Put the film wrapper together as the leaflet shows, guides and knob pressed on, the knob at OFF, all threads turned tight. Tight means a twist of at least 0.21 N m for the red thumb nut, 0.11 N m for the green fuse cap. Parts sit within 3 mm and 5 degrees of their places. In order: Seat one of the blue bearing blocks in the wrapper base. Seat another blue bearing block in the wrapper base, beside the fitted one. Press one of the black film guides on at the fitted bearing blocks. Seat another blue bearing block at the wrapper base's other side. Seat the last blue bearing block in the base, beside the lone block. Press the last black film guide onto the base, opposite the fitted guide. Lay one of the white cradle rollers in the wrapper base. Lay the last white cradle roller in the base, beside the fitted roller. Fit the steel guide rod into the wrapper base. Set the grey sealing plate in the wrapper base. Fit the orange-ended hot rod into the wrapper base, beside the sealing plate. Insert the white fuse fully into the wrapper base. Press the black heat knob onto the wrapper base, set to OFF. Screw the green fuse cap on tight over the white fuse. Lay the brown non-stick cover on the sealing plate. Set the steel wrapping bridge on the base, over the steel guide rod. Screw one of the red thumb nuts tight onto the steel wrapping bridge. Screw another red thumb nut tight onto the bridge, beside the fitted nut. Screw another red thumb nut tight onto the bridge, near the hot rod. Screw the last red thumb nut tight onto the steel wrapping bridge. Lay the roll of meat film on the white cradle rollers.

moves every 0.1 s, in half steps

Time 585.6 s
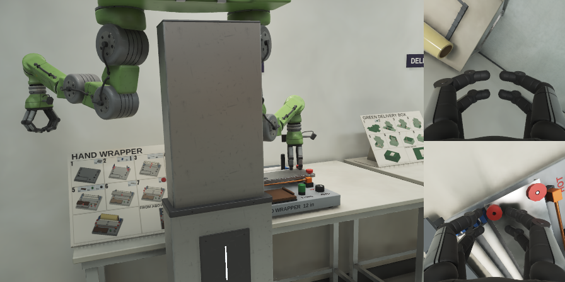C509 R587588617502600501486501401039t518472647i518527647m482527646r482473646e543538553 L337538584500600500440500420014t518515631i518485631m482485630r482515631e397498540

R504498482498394499500
R508498484498396499500
R511500485499396502500
R513500485499396502500
R512500489500406500500
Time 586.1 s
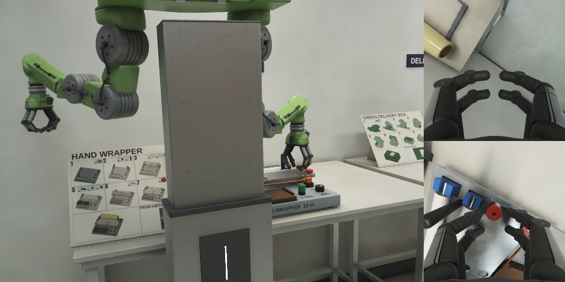C509 R588588614500600502574501432039t518472647i518527647m482527646r482473646e543535551 L337538584500600500440500420014t518515631i518485631m482485630r482515631e397498540

R511500493500426500500
R508498496500454500500
R503498497500480500500
hold
hold
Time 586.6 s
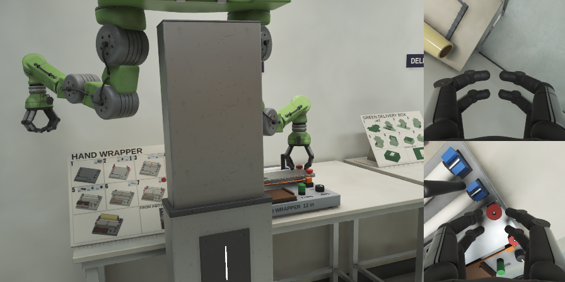C509 R590588612500600501596501473039t518472647i518527647m482527646r482473646e543533551 L337538584500600500440500420014t518515631i518485631m482485630r482515631e397498540

Rt500503500i500496500m500498500r500502500
Rt500509500i500491500m500492500r500508500
Rt500512500i500487500m500488500r500512500
Rt500512500i500489500m500488500r500512500
Rt500501499i500498499m500499500r500501500
Rt500509496i500486494m500491496r500509496
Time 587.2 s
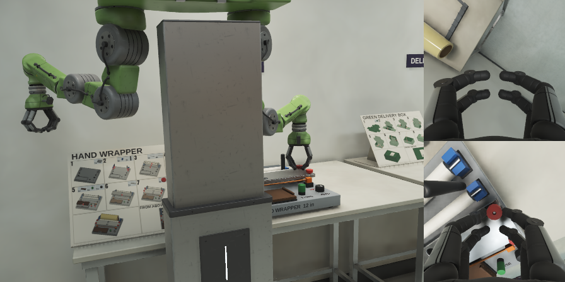C509 R590588612500600502596501473024t518481648i518521648m482516647r482484647e543533551 L337538584500600500440500420014t518515631i518485631m482485630r482515631e397498540

R503502499t500517491i500474487m500481490r500519490
Rt500523489i500466482m500473485r500527485
R501498498500502500500i500468483m500480489r500520489
R498498499500520500500t500524490i500467484m500484492r500516492
R495498503500544500500
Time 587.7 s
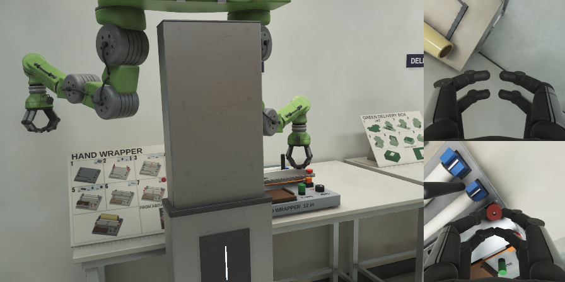C509 R590589612500600501595501468021t518482646i518519646m482505640r482495640e543533551 L338538584500600500440500420014t518515631i518485631m482485630r482515631e397498540

R492498506502574501500
R489498507503594499500
R491498509501602498500
R494498513500604500500
R496498513500606500500
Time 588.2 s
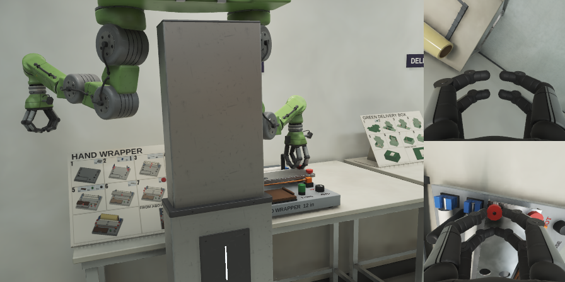C509 R587589615501600501549501413021t518482646i518519646m482505641r482495641e543537552 L337538584500600500440500420014t518515631i518485631m482485630r482515631e397498540

R497498514500606500500
R502498513500606500500
R504498512502606501500
R508498513503606499500
R509498511500604500500
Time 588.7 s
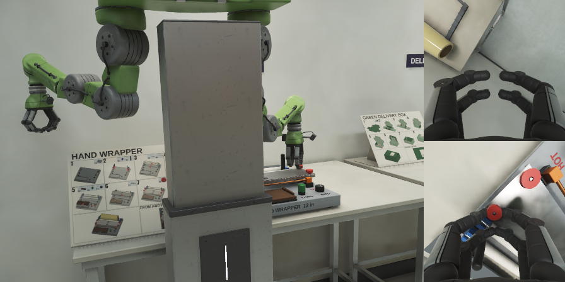C509 R587589619502600500448501415020t518482647i518519646m482505641r482495641e545540556 L338538584500600500440500420014t518515631i518485631m482485630r482515631e397498540

R512498508500604500500
R515500507500606500500
R516500503500606500500
R516498501500606500500
R516498497500604500500
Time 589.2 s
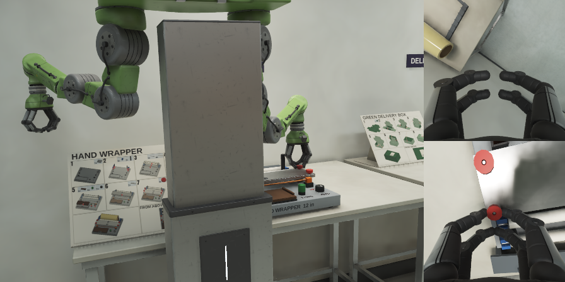C509 R591589621501600499400501495020t518482647i518519646m482505641r482495641e548542560 L338538584500600500440500420014t518515631i518485631m482485630r482515631e397498540

R516498495500604500500
R515500492500604500500
R512498489500606500500
R511498487501606498500
R509500484500606500500
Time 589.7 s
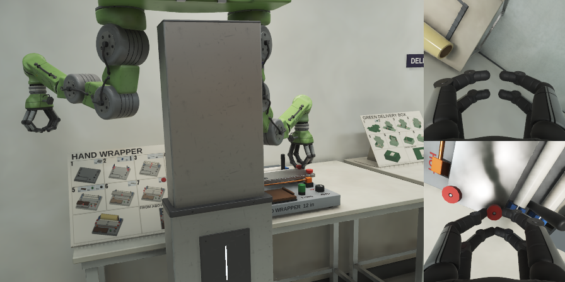C509 R595589620499600498439501579020t518482647i518519646m482505641r482495641e550544561 L338538584500600500440500420014t518515631i518485631m482485630r482515631e397498540

R506500483500604500500
R504500482500604500500
R499500483500604500500
R497500482500606500500
R495500484500606500500
